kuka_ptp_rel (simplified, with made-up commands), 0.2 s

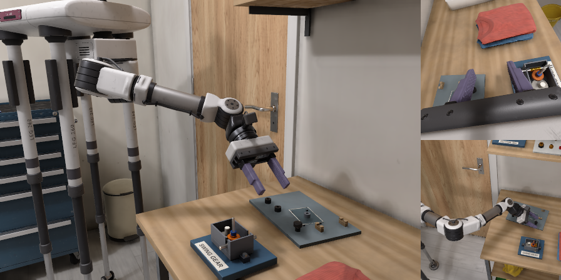R joints 60 101 -106 92 -135 56 85, 920 -243 141, 69 -40 -60, -50 -86 0, 58. Torso joints 629. Base. Camera 1163 -903 428, -50 83 -25, 86 51 -3

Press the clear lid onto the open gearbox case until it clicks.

PTP_REL {A1 -5.43, A2 -0.43, A3 0.00, A4 -1.22, A5 0.00, A6 3.28, A7 2.13}
GRIP(29.1)
